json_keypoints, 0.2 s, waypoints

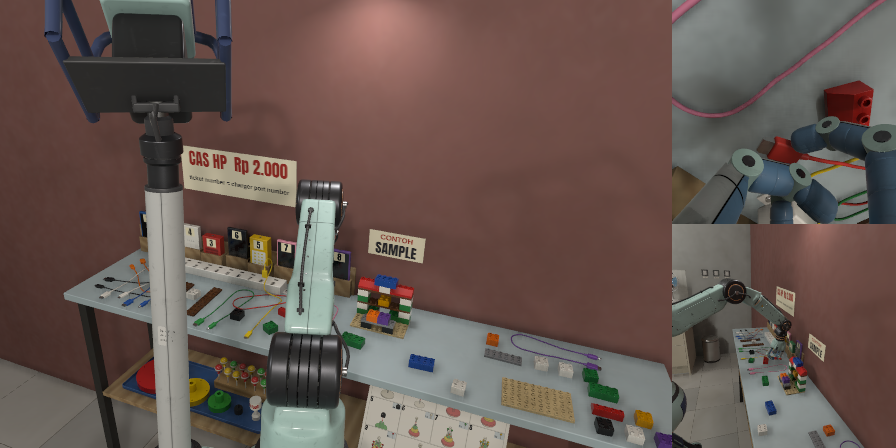R 586 129 22, -6 20 -98, -33 92 21, 24, tips 0 27 98, 15 6 131, -15 6 131. Base. Camera -654 -125 829, 91 12 -39, 15 -99 4
{"arm": {"points": [593.1, 105.1, 139.5, 593.0, 109.1, 17.6, 578.7, 149.3, 26.7], "thumb": [0.0, 26.5, 98.4], "index": [15.3, 6.0, 131.3], "middle": [-15.4, 6.1, 130.7]}, "base": [0.0, 0.0, 0.000]}

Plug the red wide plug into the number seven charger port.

{"arm": {"points": [570.3, 115.5, 164.5, 567.8, 126.1, 44.1, 560.9, 153.4, 50.1], "thumb": [0.0, 26.6, 98.3], "index": [7.2, 5.2, 126.7], "middle": [-7.4, 4.6, 126.2]}, "base": [0.0, 0.2, 0.000]}
